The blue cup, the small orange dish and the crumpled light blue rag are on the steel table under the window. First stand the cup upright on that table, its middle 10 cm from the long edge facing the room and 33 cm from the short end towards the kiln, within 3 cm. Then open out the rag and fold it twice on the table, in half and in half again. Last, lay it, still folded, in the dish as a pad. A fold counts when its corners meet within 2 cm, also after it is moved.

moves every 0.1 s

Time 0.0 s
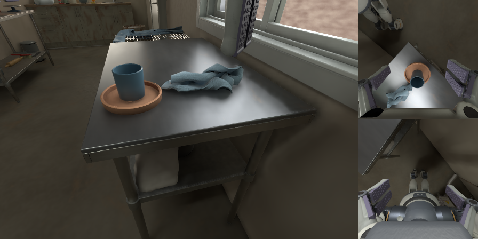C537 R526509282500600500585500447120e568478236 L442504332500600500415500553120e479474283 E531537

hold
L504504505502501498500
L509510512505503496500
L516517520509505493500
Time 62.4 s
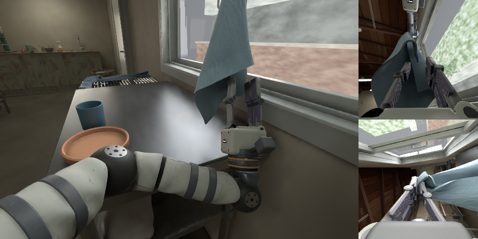C525 R534461356480486597481598510003e574480240 L536523349502414551599509512036e471553315 E521525

R500500500 L504495506502503492500
L502498504501502496500
hold
hold
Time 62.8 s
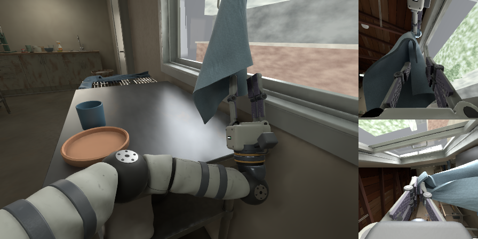C525 R534461356480486597481598510003e574480240 L538522351497413549600501509036e475554313 E521525

hold
L500499500
hold
hold
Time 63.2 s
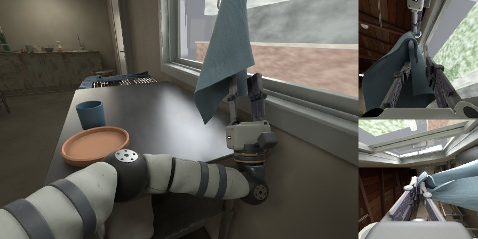C525 R534461356480486597481598510003e574480240 L538522351497413550600502509036e475553313 E521525

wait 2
L499494500
L498487501
L498483502
L498483502
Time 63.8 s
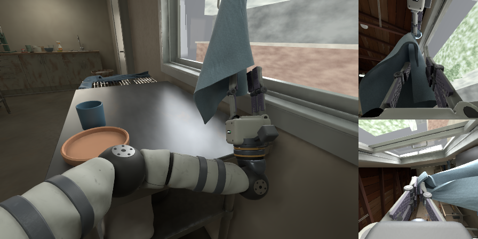C525 R534461356480486597481598510003e574480240 L537517351497413550600502509036e474551314 E521525

L498483502
L498483502
L498484502
L498486502499500500500
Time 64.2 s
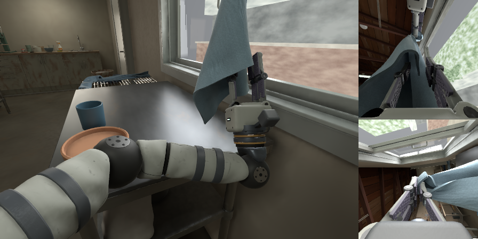C525 R534461356480486597481598510003e574480240 L536511352497413550600502509036e472547315 E521525

L499491501
hold
L500500500
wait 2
L500500500500500500464
hold
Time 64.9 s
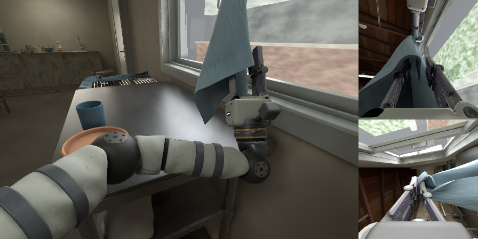C525 R534461356480486597481598510003e574480240 L536508352497414550600502509036e472545315 E521525

hold
hold
hold
hold
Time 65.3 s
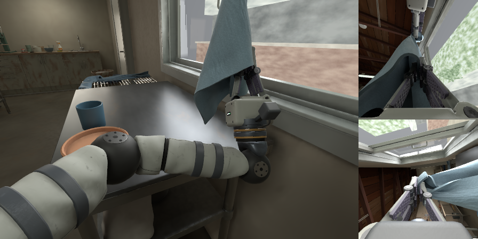C525 R534461356480486597481598510003e574480240 L536508352497414550600502509004e472546315 E521525

hold
hold
L502499499500504498500
L504499497499509496500
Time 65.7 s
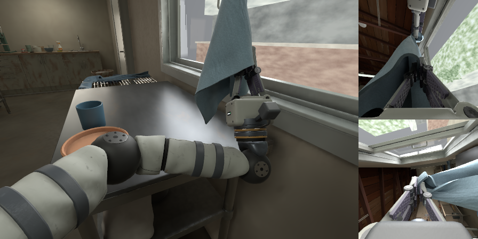C525 R534461356480486597481598510003e574480240 L536508352497414551600500505004e472545315 E521525

Re503501502 L507499496499513494500
L508499495499516492500
L509498495499518492500
L509498495498518492500
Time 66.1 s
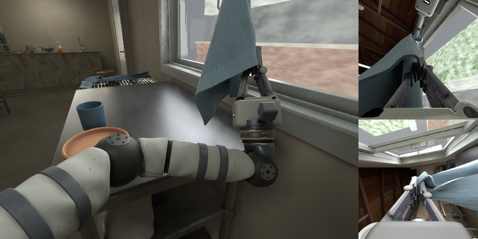C525 R534461356480487597481598510003e575480240 L540508350500415553598490483003e473546315 E521525

L509497495498518492500
L509498494499518491500e503506499
L509498494499518491500
L508499495498518492500
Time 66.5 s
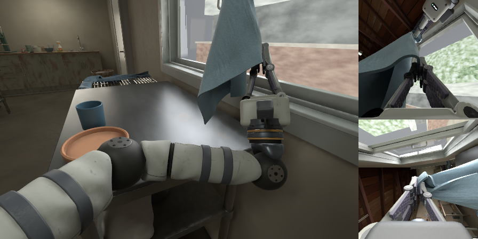C525 R534461356480487597480598510003e574480240 L543507348503416555589477459003e474548314 E521525

L507497494497518492500
L506498494497518492500
L505497494496517492500
L503497494495517492500
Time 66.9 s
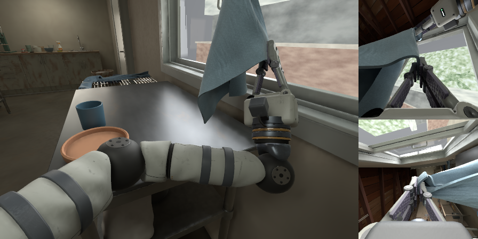C525 R534461356480487597481598510003e574480240 L546505345508419558573465441003e474548314 E521525

L502497493495518492500
L501497492495518492500
L500497492494517492500
L500497492493517492500
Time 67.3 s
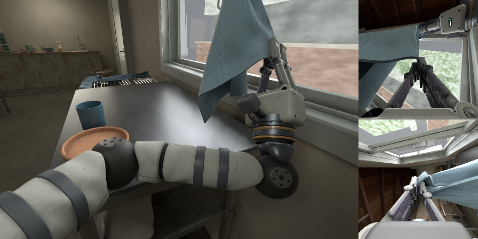C525 R534461356480486597481598510003e574480240 L546504342514423562551452429003e471548315 E521525

L499496493492517492500
L498497493492516493500
L497496492492516493500
L496496491492516493500
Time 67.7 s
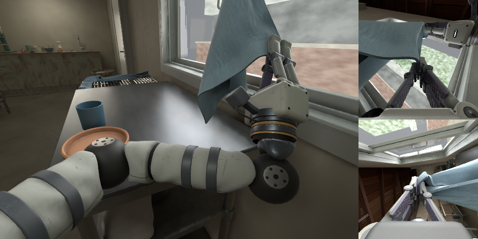C525 R534461356480486597481598510003e574480240 L545503339522429567529439426003e468549316 E521525

L495496491491516493500
L494496492491517494500
L493496492491517495500
L492496492490516495500
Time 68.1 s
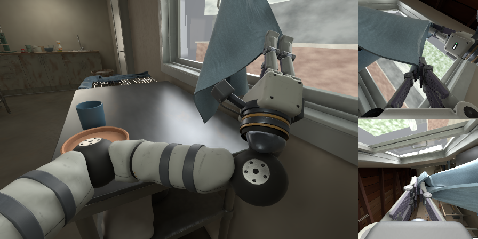C525 R534461356480486597481598510003e574480240 L542501335533436570507428431003e462550318 E521525

L491495492489516496500
L489495492489516498500
L486495492488516500500
L484495492488515501500
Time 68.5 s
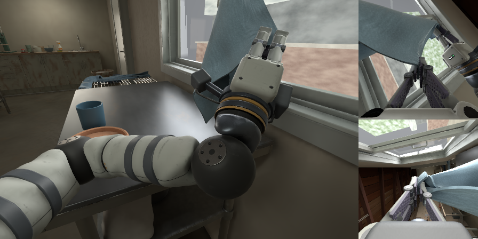C525 R534461356480486597481598510003e574480240 L537499332548448570491417445003e453550319 E521525

L482494491488514503500
R502500499 L480495492487513505500
R506502496499499498500e507500495 L479495492487514506500
R511505492498498496500e512500491 L480495492487514506500
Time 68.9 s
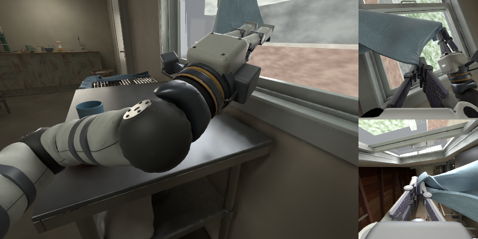C525 R536461355479487597482598509003e576480239 L529497328565464567488408462003e439545320 E521525

R515507489497498495500e516501488 L480494492487514507500
R514509489496497495500e517503489 L480495492487514507500
R513510489496497495500e517504489 L479494492487514507500
R511512488496497495500e516504488 L478493492488514508500
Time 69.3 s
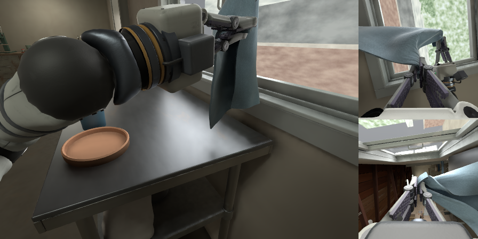C525 R542465350475494597489599504003e583482235 L520495325580482557492402481003e422538316 E521525

R510513486496497495500e516505488 L477491492488514509500e456477478
R508515486496497495500e516505488 L476489491488514509500e456472472
R508516486495497495500e516506489 L474486491489514510500e460472469
R508515486495497496500e517508490 L472483491490514511500e469476472
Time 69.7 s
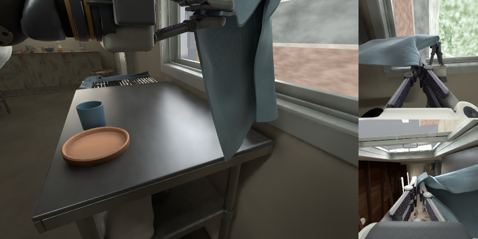C525 R545471344471501596495600497003e590484230 L510490322591501542503400496003e404528306 E521525

R508517486495496496500e519512493 L470481490491514511500e479480478
R507516486496496495500e521516495 L471479489492513511500e490484487
R507516486496496495500e521518497 L477483490494511510500e499488495
R508516486495497495500e520519498 L485489493496508508500e504490498
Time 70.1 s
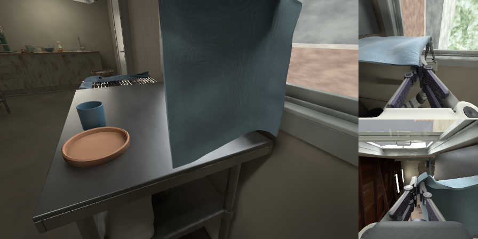C525 R549477338467508594501600492003e598490227 L499482318595517526517401504003e398522300 E521525

R508515487495497496500e518520499 L493495496498505505500
R507513489496497497500e515518499
R505509494e509511500 L500501500499500501500
R503503498499500499500
